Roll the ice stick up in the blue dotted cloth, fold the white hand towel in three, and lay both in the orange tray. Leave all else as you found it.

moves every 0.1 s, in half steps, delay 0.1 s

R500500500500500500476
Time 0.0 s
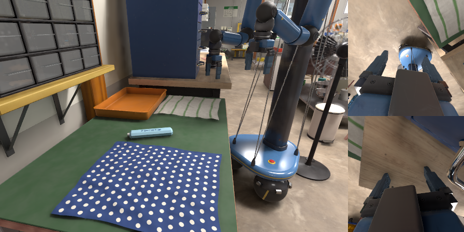C524 R561571551500600500457500590094e622512602 L592546468500600500457500590094e660511503

R506492498
R517480496
R527466494
R537454494
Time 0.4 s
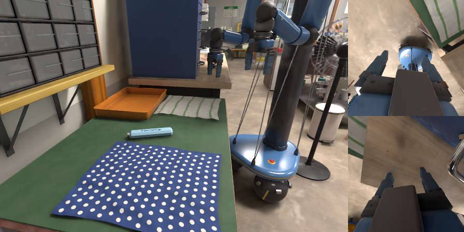C524 R563568550500600500457500590070e623512603 L592546468500600500457500590094e660511503

R539456493
R530464494
R517478496
R506492498
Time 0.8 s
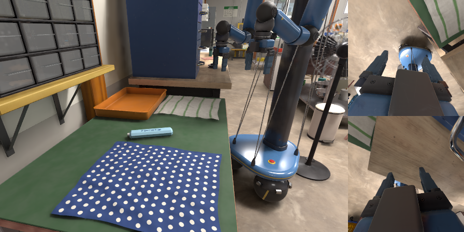C524 R570559549500600500457500590070e626513605 L592546468500600500457500590094e660511503

hold
hold
hold
B501501500
B502504498
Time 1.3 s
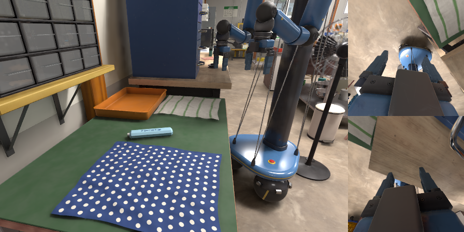C524 R570558549500600500457500590070e626513605 L592546468500600500457500590094e660511503

B505509497
B508514495
B511518494
B513522492
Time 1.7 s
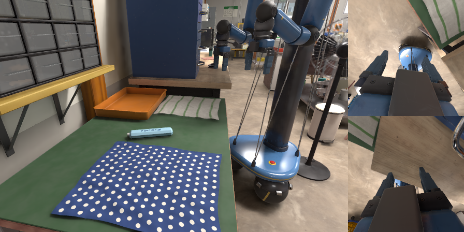C524 R570558547500600500457500590070e626513601 L591545465500600500457500591094e659511500

B515526491
B518530489
B520533488
B522537486
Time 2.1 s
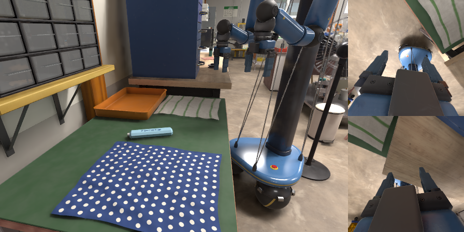C524 R568558536500600500460500592070e626513589 L587546454500600500460500592094e656511487

B524541485
B526544484
B528547484
B530549482
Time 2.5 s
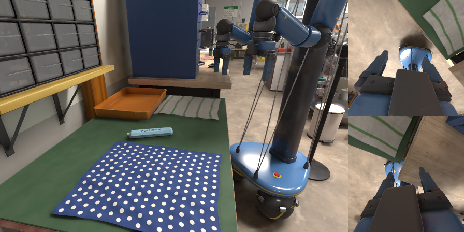C524 R565558520500600500464500593070e625513571 L580546437500600500464500593094e650511467

B532552481
B533554480
B534557479
B535558479
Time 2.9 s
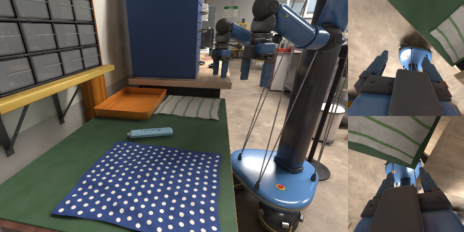C524 R558558497500600500470500596070e621513541 L568546414500600500470500596094e638511436

B536560479
B537561478
B537562477
B538562477
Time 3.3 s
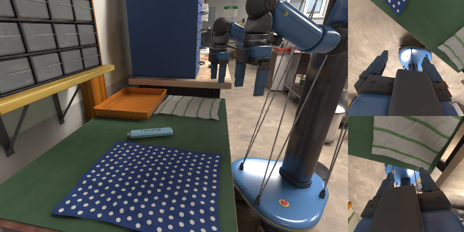C524 R551558477500600500476500597070e617513520 L556546393500600500476500597094e629511414

B538563477
B538563477
B538563477
B538562478
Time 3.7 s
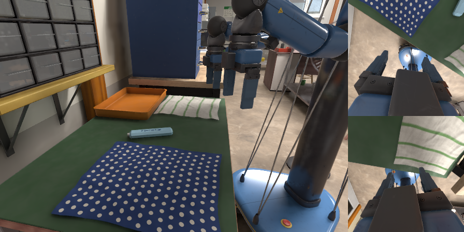C524 R541558454500600500483500599070e610513492 L540546369500600500483500599094e615511385

B537561478
B536559478
B535558479
B534556480
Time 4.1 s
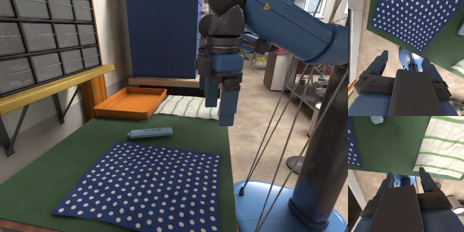C524 R530558431500600500490500599070e601513465 L523546347500600500490500599094e598511358

L501498502 B533555480
B532552481
B530550482
B528547483
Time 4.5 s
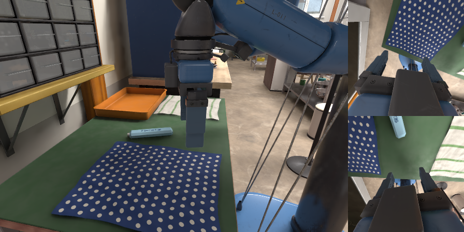C524 R518558412500600500496500600070e592513441 L506546329500600500496500600094e582511335

B526544484
B524541485
B522537486
B520533488
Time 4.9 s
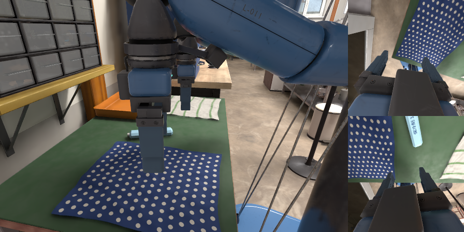C524 R508559397500600500501500600070e583513423 L492546315500600500501500600094e568511317

B518530489
B515526491
B513522492
B510518494
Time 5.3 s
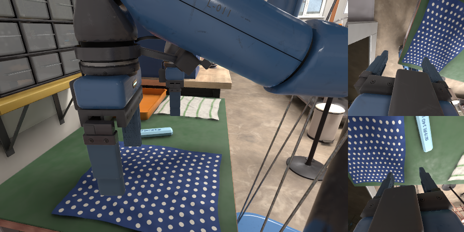C524 R500559386500600500505500600070e575513408 L481546304500600500505500600094e556511303

B508514495
B505509497
B503504498
hold
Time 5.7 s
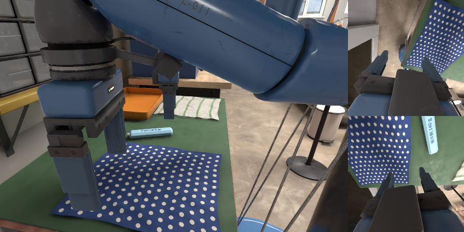C524 R497559382500600500506500600070e573513404 L477546301500600500506500600094e553511299

hold
hold
hold
hold
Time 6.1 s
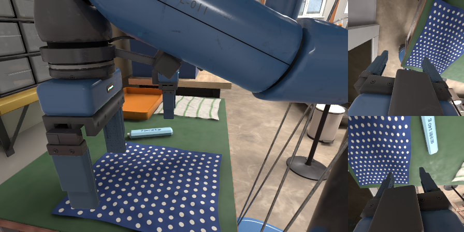C524 R497558383500600500506500600070e573513404 L477546302500600500506500600094e553511300

R496500508500498500500 L484504508501502502460
R492502517500496500500 L467508522499504503460
R487502531500494500500 L448512537501506504460
R482504541500492500500 L433516547502508506500
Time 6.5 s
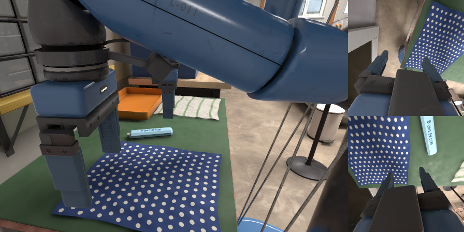C524 R496559385500600500505500600070e573513404 L473547303499600500508500600093e550510300

R478506550500490500500 L425518553502508506460
R476506554500490500500 L423518554500508507468
R475504555500490500500 L423518554500508507500
R476504554502490499500 L423518554503508508500
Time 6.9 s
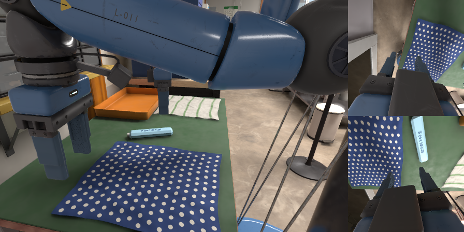C524 R492560395500600499498501600070e570513405 L457551314495600501514500599054e538505304

R478504550503490501500 L424518551503510508500
R481502544501490502500 L427518549500508507500
R486502533 L443512541502506506500
R490502521500496500500 L461508528502504506500
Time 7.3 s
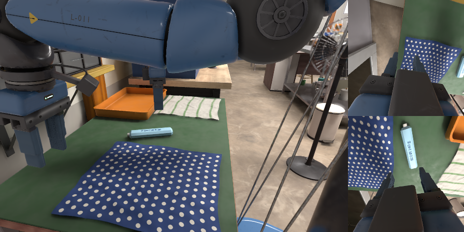C524 R486561407500600500489500599070e566512407 L439555327490599502520500598032e522495310

R497500509 L480504513
hold
R502498499
L502500499500502500500
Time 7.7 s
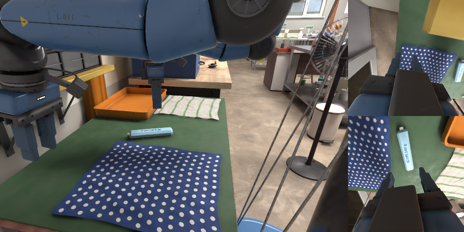C524 R485561409500600500488500599070e565512407 L435556330488599502522500598032e520494311

hold
L498500501500500500500
L500498500
hold
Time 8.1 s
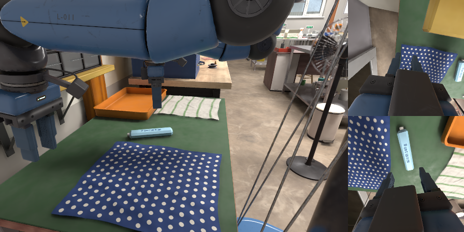C524 R485561409500600500488500599070e565512407 L435556330488599502522500597032e520494311

hold
hold
L500500500
R500504500 L500504500
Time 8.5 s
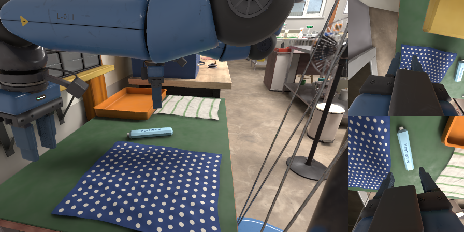C524 R485561409500600500488500599070e565512407 L435556329488599503522500597032e520494311

R500516500e500516500 L500516500e500514500
R500530500e500534500 L500530500e500532500
R500544500e500542500 L500544500e500542500
R500552500e502542499 L500552500e498540501
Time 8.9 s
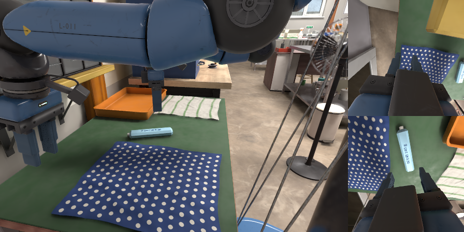C524 R486565409500600500488500599070e565515407 L435560329488599502522500597032e520497311

R500546500e502540499 L500546500e500540500
R500538500e500540500 L500538500e500540500
R500536500e500540500 L500536500e500540500
R500538500e500540500 L500538500e500540500
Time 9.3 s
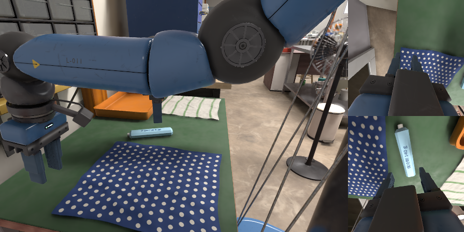C524 R485575409500600500488500599070e565524407 L435570329488599502522500597032e520506311

R500536500e500540500 L500538500e500540500
R500528500e500540500 L500528500e502542499
R500514500e500526500 L500512500e502528499
hold
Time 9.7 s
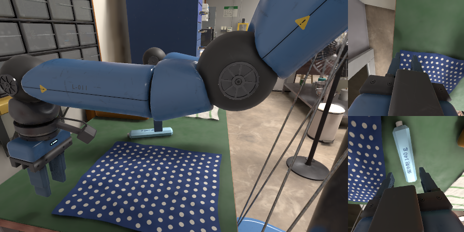C524 R485584409500600500488500599070e565534407 L435579329488599503522500597032e520516311

hold
R503500501 L503500501
hold
R498500501
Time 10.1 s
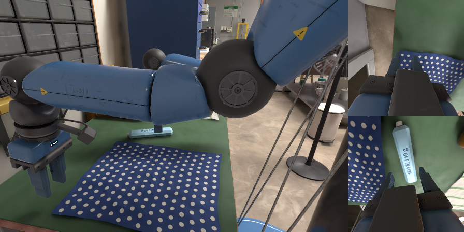C524 R485583409500600500488500599070e565534407 L435578329488599503522500597032e520516311

R487502506500498500500
R476506511500496500500
R475518509500496500500
R477532506500496500500
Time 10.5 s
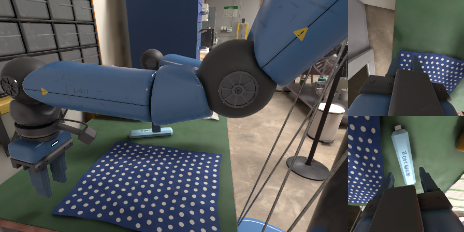C524 R482584411500600500486500599070e561533408 L435578330488599502522500597032e520516311

R485536503
R490530499
R496518498
hold
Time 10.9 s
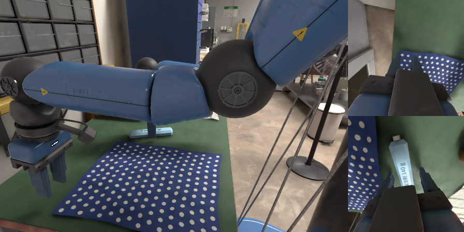C524 R479591411501600500485500599070e559533408 L435578330488599502522500597032e520516311

hold
R500500500500500500460
R500500500500500500460
R500500500500500500460
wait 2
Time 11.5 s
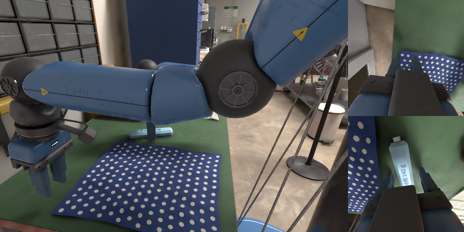C524 R479592411500600500485500599065e559533408 L435578330488599502522500597032e520516311

R501498502500500500469
hold
hold
hold
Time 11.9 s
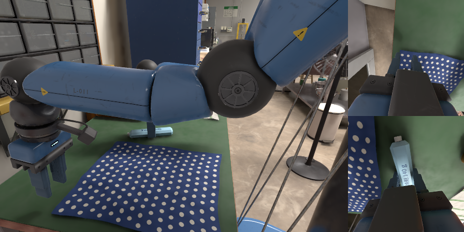C524 R479592411500600500485500599037e559533408 L435579330488599502522500597032e520516311

hold
hold
hold
R502498499
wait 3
R501476497500498500500
R498456489500494500500
R492458467501480502500
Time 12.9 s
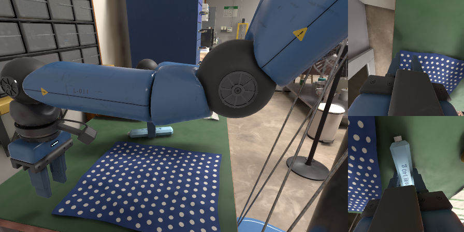C524 R479590411500600500484500599037e559533408 L435579330488599502522500597032e520516311

R486470442500464500500
R479482422500450500500
R476494410500444500500
R477500405500442500500
